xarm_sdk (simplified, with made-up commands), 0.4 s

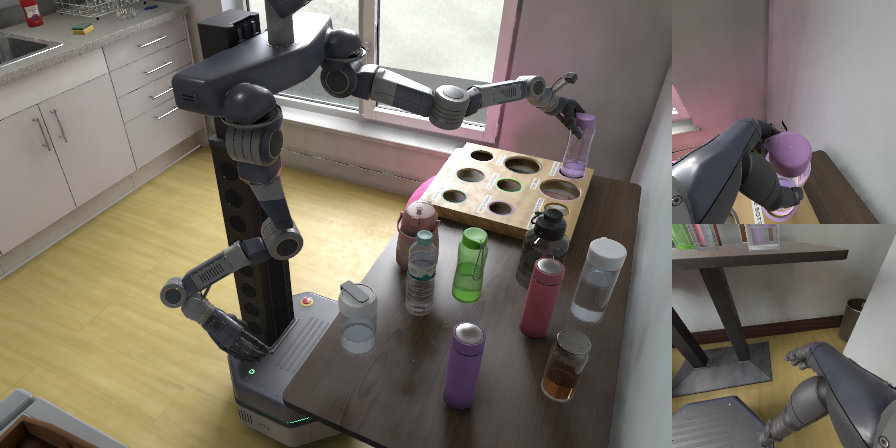R 62 -300 608, 27 54 -80, 89 -45 0, 96, tips 15 -12 123, 21 106 124, 4 106 125, -13 107 122, -28 104 102. L 692 599 939, 66 -7 -74, -11 -99 -1, 61, tips 15 -10 124, 21 -85 125, 4 -85 126, -13 -79 121, -27 -80 109. Base. Camera 740 -1051 1692, -39 71 -59, 89 46 -3
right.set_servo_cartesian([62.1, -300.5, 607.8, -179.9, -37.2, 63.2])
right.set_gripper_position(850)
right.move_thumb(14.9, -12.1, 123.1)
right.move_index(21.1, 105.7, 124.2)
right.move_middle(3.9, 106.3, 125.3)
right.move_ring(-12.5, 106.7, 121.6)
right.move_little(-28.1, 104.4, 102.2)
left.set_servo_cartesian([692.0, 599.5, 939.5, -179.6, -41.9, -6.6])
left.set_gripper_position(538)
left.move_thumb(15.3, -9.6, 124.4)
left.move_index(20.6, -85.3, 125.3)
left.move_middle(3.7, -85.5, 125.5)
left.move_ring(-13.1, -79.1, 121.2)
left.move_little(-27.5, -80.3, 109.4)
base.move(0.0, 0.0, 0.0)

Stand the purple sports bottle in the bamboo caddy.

right.set_servo_cartesian([62.0, -300.6, 607.8, -179.9, -37.3, 63.1])
left.set_servo_cartesian([691.8, 599.6, 929.3, -179.8, -41.5, -6.5])
left.set_gripper_position(408)
left.move_thumb(16.2, -32.0, 121.4)
left.move_index(20.2, -72.8, 124.5)
left.move_middle(4.7, -75.9, 124.3)
left.move_ring(-12.6, -77.7, 121.8)
left.move_little(-27.4, -80.1, 109.4)
